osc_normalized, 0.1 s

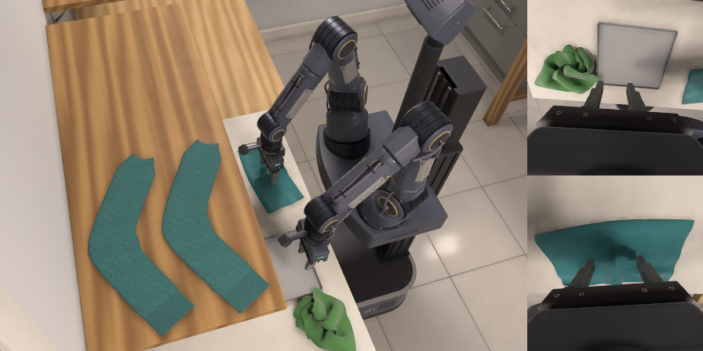R 357 -90 30, 0 0 -100, 9 -100 0, 77. L 377 286 137, 8 0 -100, 0 -100 0, 42. Base. Camera 724 866 1466, -20 -54 -82, -95 30 3

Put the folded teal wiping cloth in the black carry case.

[0.000, 0.000, -0.013, 0.000, 0.000, 0.000, -0.40, 0.000, 0.000, 0.000, 0.000, 0.000, 0.000, 0.24, 0.000, 0.000, 0.000]
